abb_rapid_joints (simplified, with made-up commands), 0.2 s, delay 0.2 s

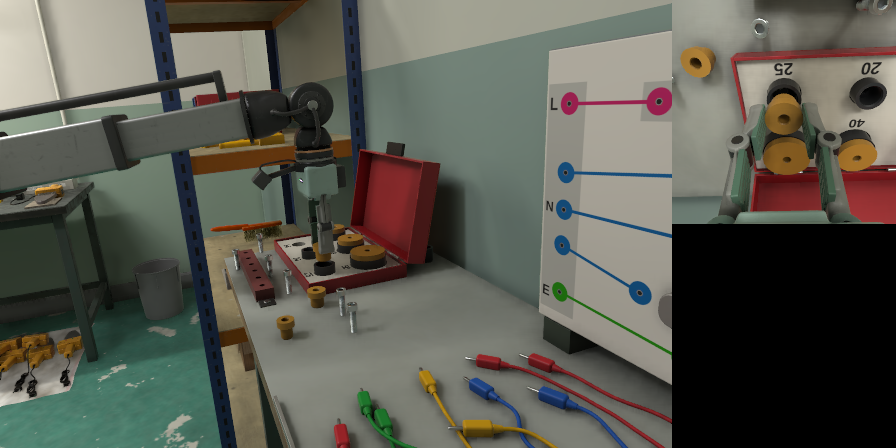R joints 11 96 164 166 0 -96 -10, 823 -143 76, 0 0 -100, 1 100 0, 32. Torso joints 524. Camera 611 -871 310, 30 92 -26, 94 -33 -8
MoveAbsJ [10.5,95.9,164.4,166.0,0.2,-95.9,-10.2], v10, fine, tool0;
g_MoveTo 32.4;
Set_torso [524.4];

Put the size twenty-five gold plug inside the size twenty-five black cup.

MoveAbsJ [10.5,94.1,163.2,164.8,0.2,-94.1,-10.1], v80, fine, tool0;
g_MoveTo 0.5;
